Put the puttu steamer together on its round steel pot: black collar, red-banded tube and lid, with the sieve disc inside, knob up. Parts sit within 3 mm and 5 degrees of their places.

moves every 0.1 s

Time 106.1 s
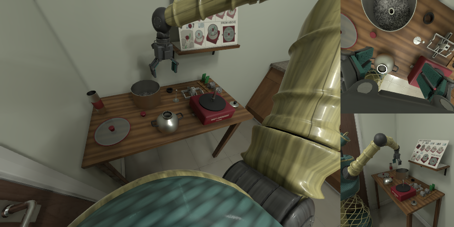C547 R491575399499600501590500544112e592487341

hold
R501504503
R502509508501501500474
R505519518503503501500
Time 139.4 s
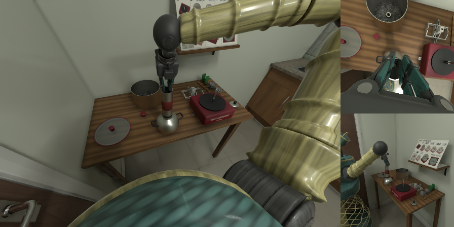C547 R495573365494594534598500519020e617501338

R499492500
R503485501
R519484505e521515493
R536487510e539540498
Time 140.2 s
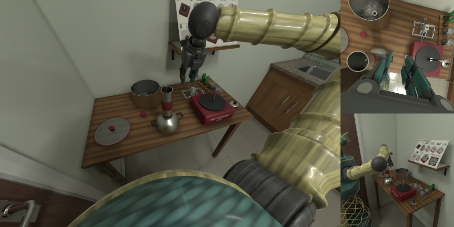C546 R523567373493594533598501520046e642527332

R552510515e535561487
R552513517e530569489
R551514517e526569487
R551515516
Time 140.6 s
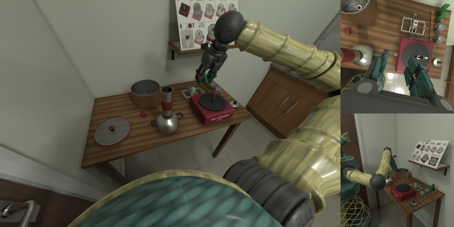C547 R545573380493594533598501519050e655556326

R550515515
R549517515
R549519516
R549520517e511543475
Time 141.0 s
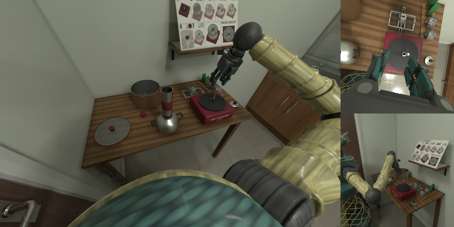C547 R565580386493594533598501519050e663579316

R547522517
R546524517
R544526517
R543529518
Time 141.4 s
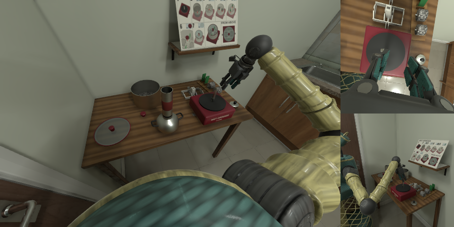C547 R585590394493594533598501519050e666596304

R541531518
R538533519
R536534519e501523482
R536536519
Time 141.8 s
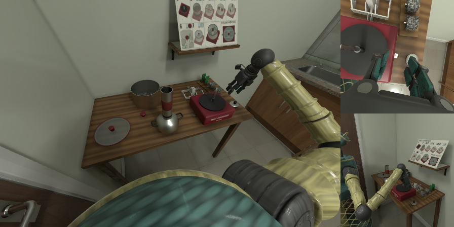C547 R604607403493594533598501519050e667607296

R535536518
R533535517
R528532515
R522525513e499509493
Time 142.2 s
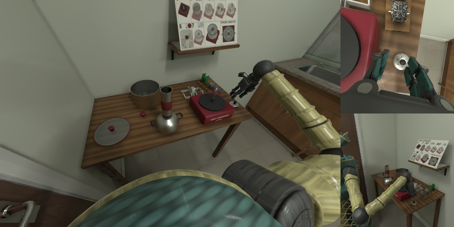C547 R617622410493594533598500519050e667612289

R514517509
R508510505
R502503501
hold
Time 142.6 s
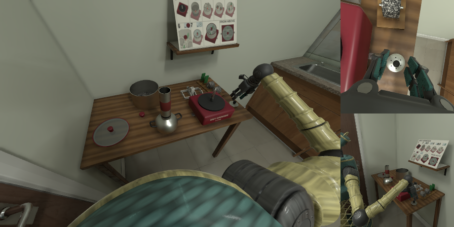C547 R620627411493594533598500519050e664614287

hold
hold
R497498499
hold
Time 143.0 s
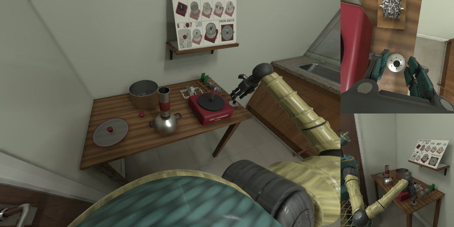C547 R618627410494594534598500519050e663614287

hold
hold
hold
hold
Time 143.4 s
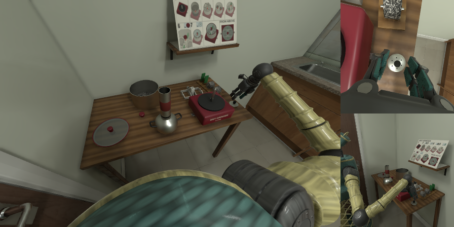C547 R618626411494594534598500519050e664613287

R500502500
R501503501
hold
hold
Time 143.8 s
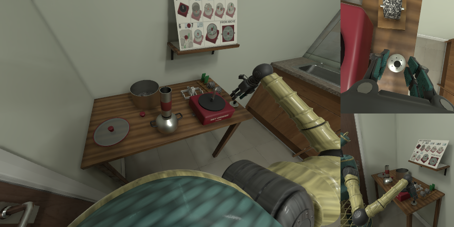C547 R620627412494594534598500519050e666614288

hold
R503507504
R505514507
R504520506
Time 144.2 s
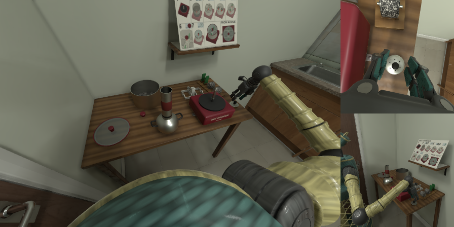C547 R622631414494594533598500519050e667613288

R502523502
R500518500e499508495
R499511499
R499504499
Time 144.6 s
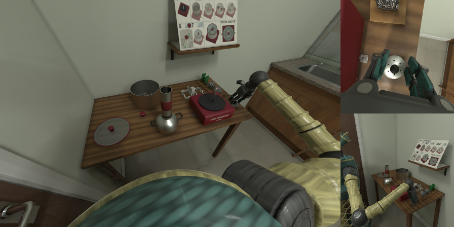C547 R622638414494594533598500519050e666615286

R499501499
R498499499
R497498499500500500460
R497498499500500500460
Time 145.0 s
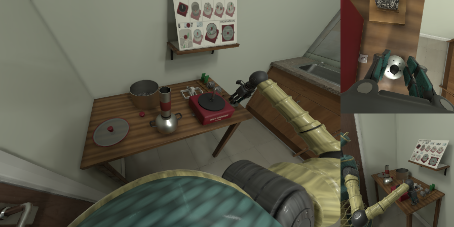C547 R621638414493594533598500519045e664615286

R498498499500500500464
hold
hold
hold
hold
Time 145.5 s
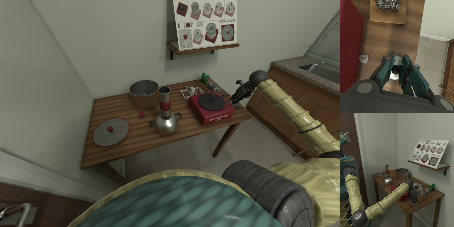C547 R620638413493594533598500519019e664615285

R499500499
hold
hold
hold
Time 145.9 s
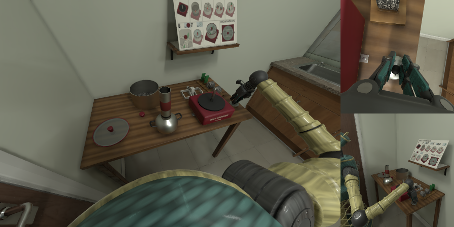C547 R620637413493594533598500519019e664615286

R499496500
R499489499
R496476497
R492465493e500496506
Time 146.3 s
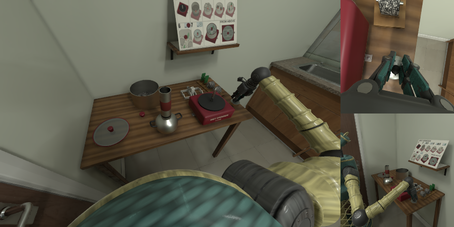C547 R620630413493594534598500519019e665614287

R484458488e499496508
R478458483
R473458480
R470460478
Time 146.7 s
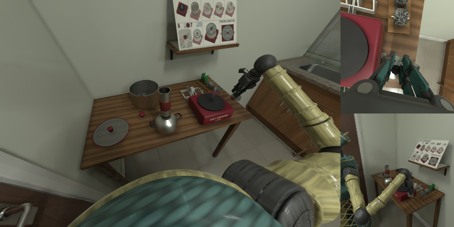C547 R610612405493594534598500519019e664611290

R467461477499499500500
R466463478
R466465478e501481510
R464466478499500500500e502477510
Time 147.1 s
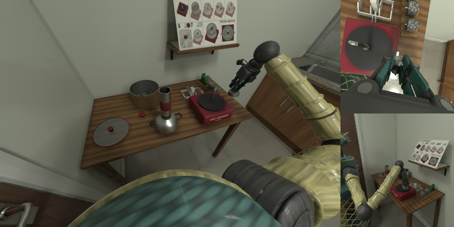C547 R596596395494594534598500519019e665603296

R463468479e498478516
R462471481
R461473482
R461474483
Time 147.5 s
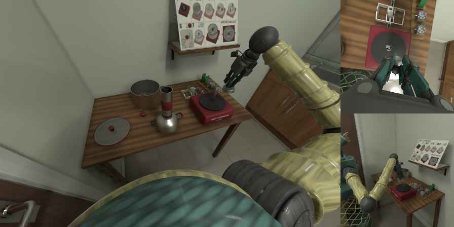C547 R581582388494594533598499519019e667591305

R459476484
R458479486
R455480487
R452479487
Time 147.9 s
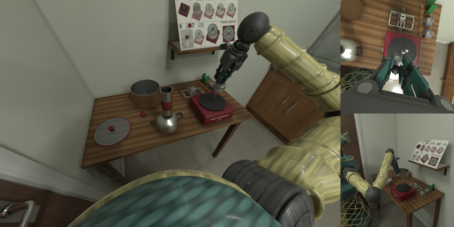C547 R562572381494594533598500519019e662576316

R449479487
R448481488
R449483489
R450485489
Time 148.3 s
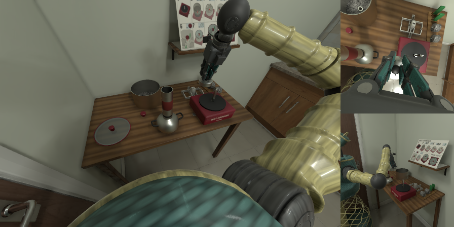C547 R541564377494594533598499519019e654555328

R451487490
R448488490
R447491489
R447494489501500501500
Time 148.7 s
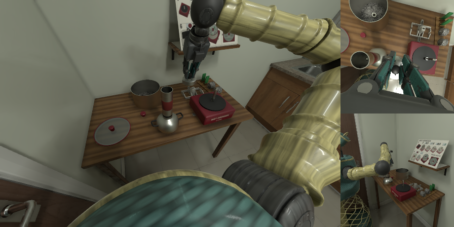C547 R519560372494594533598499519019e641535337

R448497490
R450499491
R457501492
R465503493e469479513
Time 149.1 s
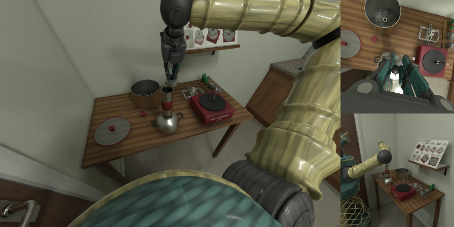C547 R501559369494594534598500519019e624518345

R476503495e478488510
R485502497e486493506
R492501499
R497500500500500500500
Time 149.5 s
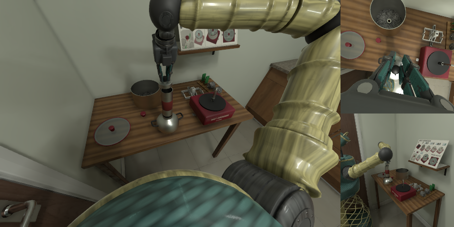C547 R493561367493594534598500519019e617514348

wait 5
R499499499
hold
hold
R500499500
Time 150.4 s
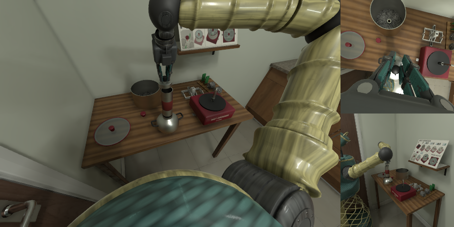C547 R493561367493594534598500519019e616514348

hold
R500500499
R501500497
R502501496
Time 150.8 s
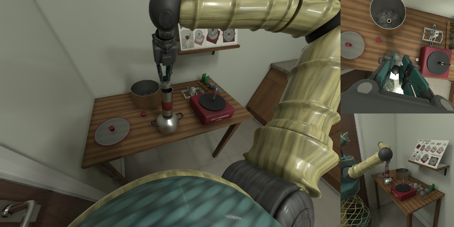C547 R493561367493594534598500519019e617514347

R502501496
R502502496
R502502495
R502502495
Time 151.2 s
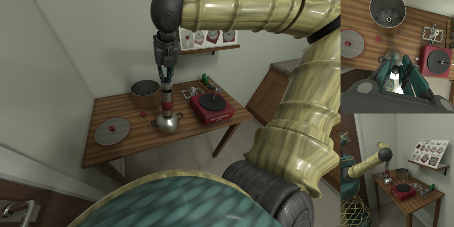C547 R494561365493594534598500519019e618514347

R501503496
R501504497
R501504499
R500504499
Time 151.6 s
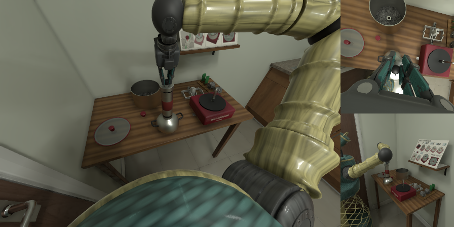C547 R495563364493594534598500519019e619515347

R500505499
R500505500
R500505500
R500505499
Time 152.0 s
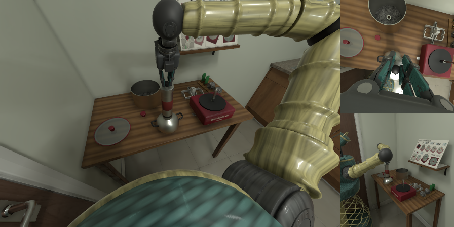C547 R495565364493594534598500519019e619515347

R499505499
R499505499
R500505500
R500504500
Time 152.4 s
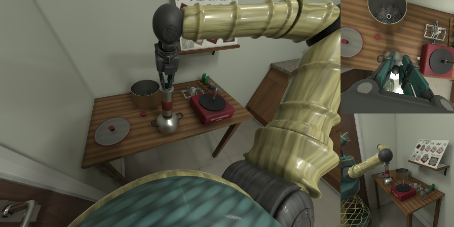C547 R495568364494594534598500519019e619516347

R500504499
R499505499e500505503
R499505500
R500500500
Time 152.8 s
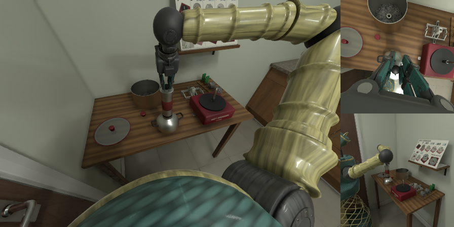C547 R495569364493594534598500519019e619517348

hold
hold
hold
hold
hold
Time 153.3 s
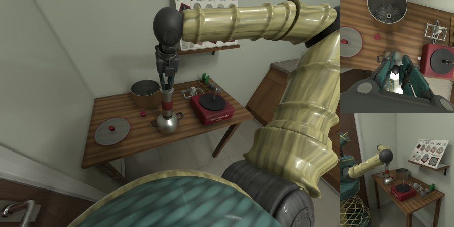C547 R495569364493594534598500519019e619517348

R500500500500500500517
hold
hold
hold
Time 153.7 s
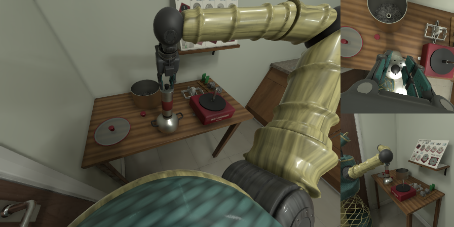C547 R495569364493594534598500519037e619517348

hold
hold
R499492499
R499484499
R501473496
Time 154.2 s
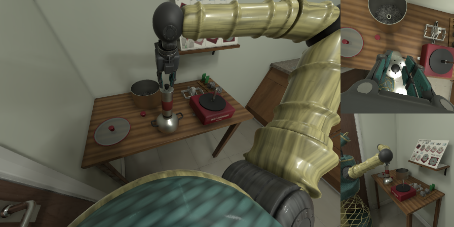C547 R495566364493594534598500519037e619516347

R504467492
R506470489
R506476488500500500540
R504483491500500499540
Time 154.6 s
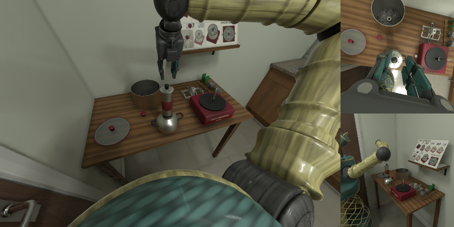C547 R498553360493594534598500519040e621511343

R502489495500500499540
R500495498500500500540
R500499499500500500531
R500500500
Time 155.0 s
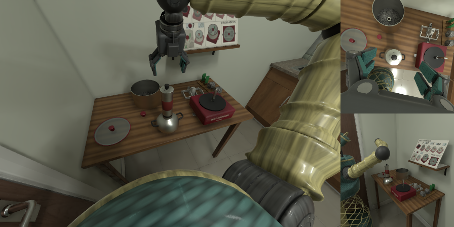C547 R498550358493594534598500519112e621510341

hold
hold
hold
hold
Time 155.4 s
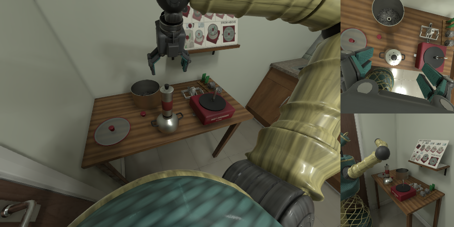C547 R498550358493594534598500519112e621510341

hold
hold
hold
hold
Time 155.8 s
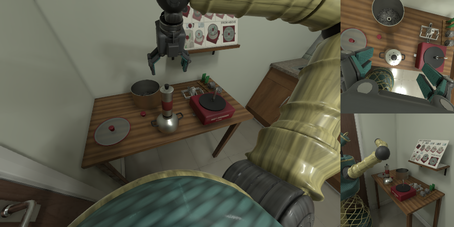C547 R498550358493594534598500519112e621510341

done
